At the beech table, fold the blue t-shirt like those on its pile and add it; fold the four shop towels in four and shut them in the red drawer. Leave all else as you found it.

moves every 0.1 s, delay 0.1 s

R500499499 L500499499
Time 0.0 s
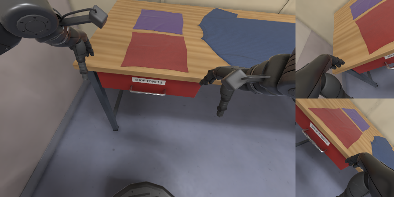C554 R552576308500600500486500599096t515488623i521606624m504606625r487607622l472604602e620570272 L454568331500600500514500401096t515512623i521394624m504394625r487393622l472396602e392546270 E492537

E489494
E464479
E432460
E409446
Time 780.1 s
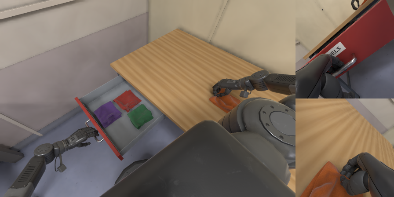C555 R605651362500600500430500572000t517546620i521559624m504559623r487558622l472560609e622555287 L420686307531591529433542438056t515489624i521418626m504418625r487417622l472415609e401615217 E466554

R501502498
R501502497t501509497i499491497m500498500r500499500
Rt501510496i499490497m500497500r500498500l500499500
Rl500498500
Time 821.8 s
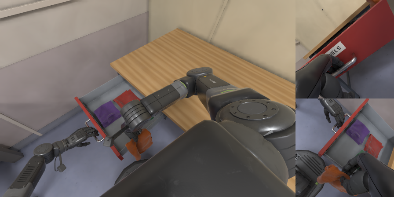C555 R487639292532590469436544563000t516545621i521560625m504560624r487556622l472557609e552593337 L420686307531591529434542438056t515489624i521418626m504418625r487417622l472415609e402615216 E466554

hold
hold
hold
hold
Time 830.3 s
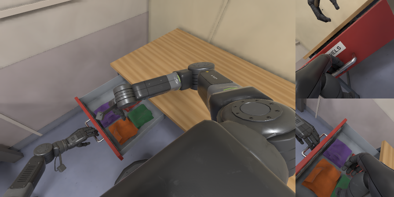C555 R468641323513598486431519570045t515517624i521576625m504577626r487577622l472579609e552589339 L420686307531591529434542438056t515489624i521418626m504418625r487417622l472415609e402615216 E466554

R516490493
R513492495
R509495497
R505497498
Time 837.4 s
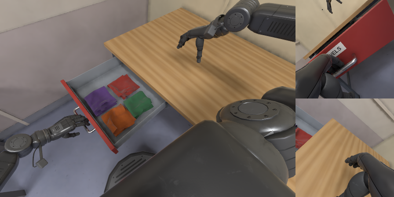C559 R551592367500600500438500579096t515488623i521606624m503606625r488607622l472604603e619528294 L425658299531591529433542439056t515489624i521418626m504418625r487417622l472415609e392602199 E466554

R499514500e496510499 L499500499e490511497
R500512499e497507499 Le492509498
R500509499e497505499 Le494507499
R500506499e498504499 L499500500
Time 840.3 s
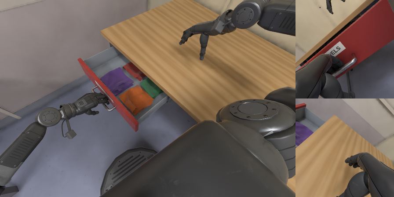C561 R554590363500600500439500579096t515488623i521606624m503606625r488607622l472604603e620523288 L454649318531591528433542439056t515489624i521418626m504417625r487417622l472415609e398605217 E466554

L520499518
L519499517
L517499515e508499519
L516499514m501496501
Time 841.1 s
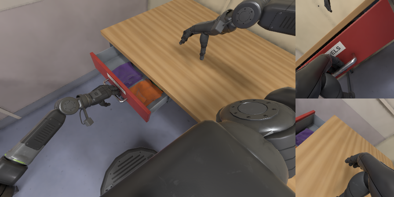C561 R554590363500600500439500579096t515488623i521606624m503606625r488607622l472604603e620523288 L466648329531591529433542439057t515489624i521418626m504417626r487417622l472415609e405606231 E466554

L505499505
L504499503
Lm500498500
hold
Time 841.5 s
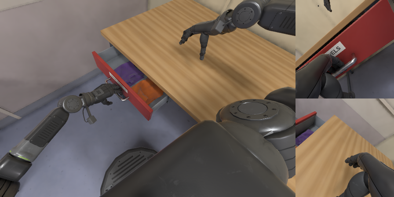C561 R554590363500600500439500579096t515488623i521606624m503606625r488607622l472604603e620523288 L468648331531591529434542438057t515489624i521418626m504417626r487417622l472415609e407606233 E466554

hold
L501499501
L502499502
L504499504m499497500
L507499506
L509499508
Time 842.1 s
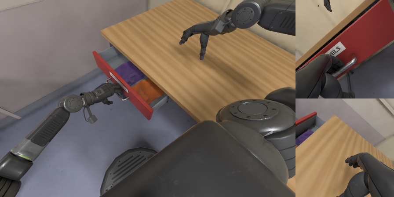C561 R554590363500600500439500579096t515488623i521606624m503606625r488607622l472604603e620523288 L469648332531591529434543439056t515489624i521418626m504418625r487417622l472415609e407606234 E466554

L511499510
L513499512
L514499513
L514499514
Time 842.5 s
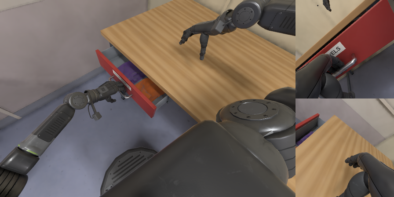C561 R554590363500600500439500579096t515488623i521606624m503606625r488607622l472604603e620523288 L473648335531591529433542439056t515489624i521418626m504418625r487417622l472415609e411606238 E466554

L514499514m500496500
L514499514
L514498514
L514498514
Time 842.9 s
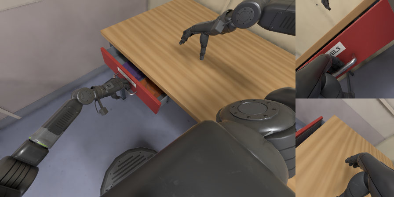C561 R554590363500600500439500579096t515488623i521606624m503606625r488607622l472604603e620523288 L478648341531591528433542439056t515489624i521418626m504418625r487417622l472415609e416606243 E466554

L515498513
L514498513
L512498512500499500500
L510498510
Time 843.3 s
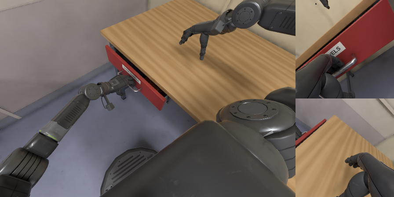C561 R554590363500600500439500579096t515488623i521606624m503606625r488607622l472604603e620523288 L484648346531591528433542438056t515489624i521418626m504418625r487417622l472415609e421605248 E466554

L508498508m499495500
L505498505
L503498504
hold
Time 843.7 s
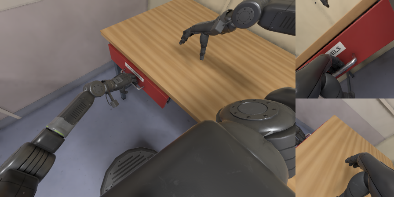C561 R554590363500600500439500579096t515488623i521606624m503606625r488607622l472604603e620523288 L487648349531591528434542438056t515489624i521418626m504418625r487417622l472415609e425604251 E466554

L501498501
Lm500496501
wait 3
L502499501
L503499502e501495505
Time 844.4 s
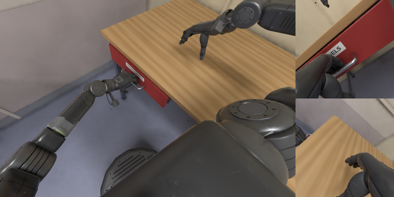C561 R554590363500600500439500579096t515488623i521606624m503606625r488607622l472604603e620523288 L488648349531591528434542438056t515489624i521418626m504418626r487417622l472415609e425604252 E466554

L503499503e500493507
L503499503e500493507
L503499503e501494506
L503499503e501494506
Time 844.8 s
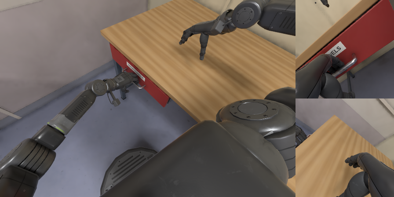C561 R554590363500600500439500579096t515488623i521606624m503606625r488607622l472604603e620523288 L489648350531591529434542438056t515489624i521418626m504417626r487417622l472415609e425602253 E466554

L503499502e501494506
L503499503m500497500e502494506
L504498503e502494506
L504499503e502494506
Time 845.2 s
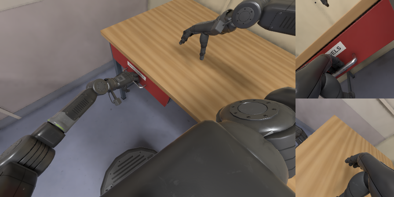C561 R554590363500600500439500579096t515488623i521606624m503606625r488607622l472604603e620523288 L490648351531591529434542438056t515489624i521418626m504417626r487417622l472415609e425600255 E466554

L503499502e502494506
L503499502m500497500e502494506
L503498502e503494506
L503499503e503494506
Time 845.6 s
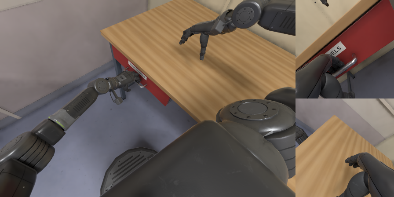C561 R554590363500600500439500579096t515488623i521606624m503606625r488607622l472604603e620523288 L491648352531591529434542438056t515489624i521418626m504417625r487417622l472415609e425598257 E466554

L503498503e503494506
L504499503e503495506
L504499503500500501500e504494506
L499499499500500500500e501500500
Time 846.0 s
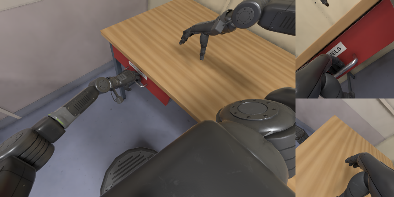C561 R554590363500600500439500579096t515488623i521606624m503606625r488607622l472604603e620523288 L492648353531590529434543438054t515489624i521418626m504421625r487417622l472415609e426597259 E466554

L499500499m499492501e501501499
Lm499492501e501501501
L501499500
hold
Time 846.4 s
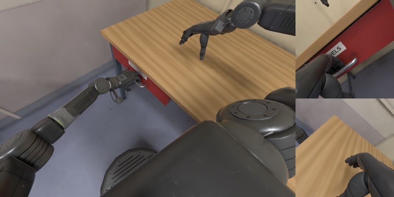C561 R554590363500600500439500579096t515488623i521606624m503606625r488607622l472604603e620523288 L491648353532590529434543438056t515489624i521418626m504419625r487417622l472415609e425597258 E466554

Lm500493500
hold
L501498500500500501500
L501497499
L500496499499501501500
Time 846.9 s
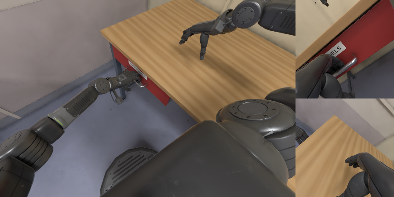C561 R554590363500600500439500579096t515488623i521606624m503606625r488607622l472604603e620523287 L491648353531591529434542438056t515489624i521418626m504418625r487417622l472415609e425597258 E466554

L499494498
L499492498
L500490498
L500487499
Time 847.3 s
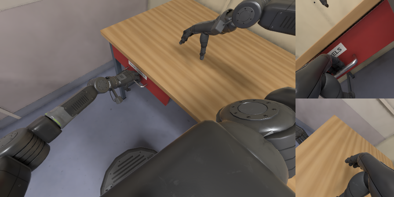C561 R554590363500600500439500579096t515488623i521606624m503606625r488607622l472604603e620523287 L491647352530591528433541438057t515489624i521418626m504416625r487417622l472415609e423595258 E466554

L500485499
L499484499m500498501
L497485497
L493487493m500499501
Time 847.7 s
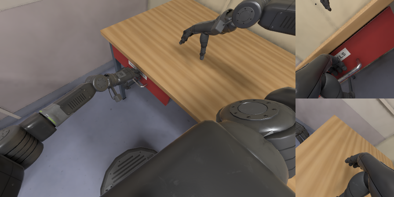C561 R554590362500600500439500579096t515488623i521606624m503606625r488607622l472604603e620523287 L491641352531591528433542438058t515489624i521418626m504414626r487417622l472415609e420592259 E466554

L488489490m500502500
L485491486m500504499
L484493485t500501500i500498500m500502499r500498500l500499500
L484494484500499500500
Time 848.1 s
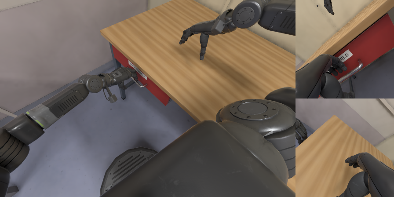C561 R554590362500600500439500579096t515488623i521606624m503606625r488607622l472604603e620523287 L486637347530591528433541438057t515489624i521418626m504416626r487417622l472415609e414590257 E466554

L484494484500498501500t500502500i500497500m500498500r500497500l500498500
L484494484t500502500l501500501e480490490
L484494484499499500500t500503500i500498500r500498500l500498500
L484494485499498500500t500503500i500498500m500498500r500498500l501500500
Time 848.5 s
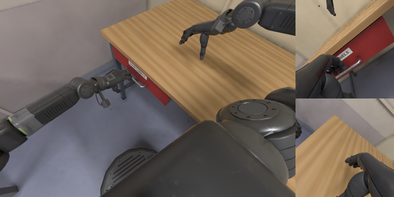C561 R554590363500600500439500579096t515488623i521606624m503606625r488607622l472604603e620523287 L481635342529591529434541437060t515491624i521415626m504415625r487415622l472413609e405587252 E466554

L485494484l500498500
L486493484500498501500t500503500i500497500m500497500r500497500l500497499
L485493484l500499500
L485493485499498500500t500503500i500497500m500497500r501497500l500498499
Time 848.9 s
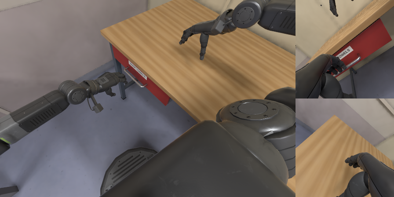C561 R554590363500600500439500579096t515488623i521606624m503606625r488607622l472604603e620523287 L474633335527592529436540435067t514494624i521412626m504412625r487412622l473410609e398585246 E466554

L485492485499498500500
L486491485499498500500t501504500i500497500m500497500r500497500l499494498
L485492484500498501500t501503500
L485492484500498501500t500504500i500496500m500496500r500496500l499494498
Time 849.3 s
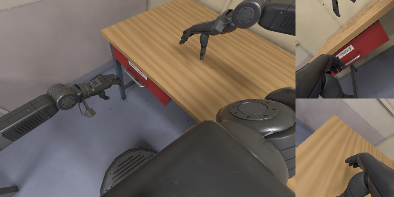C561 R554590363500600500439500579096t515488623i521606624m503606625r488607622l472604603e620523287 L468630330526592529437539433073t515497624i521409626m504409625r488409622l473409609e393584240 E466554

L486491485499498500500
L487490486499498500500t500503500i500497500m500496500r500496500l500497499
L487491486t500502500i500498500
L488491487499499501500t500503500i500497500m500497500r500497500l500498499
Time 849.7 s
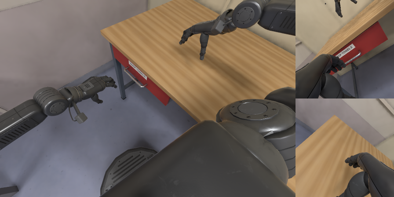C561 R554590363500600500439500579096t515488623i521606624m503606625r488607622l472604603e620523288 L462627324525592529439538430081t515501624i521405626m504405625r488405622l472404607e388582233 E466554

L488491488l500497499
L490492489500499500500t500502500i500498500m500498500r500498500
L491494490500498500500t500502500i500498500m500498500r500498500l500497499
L493494492
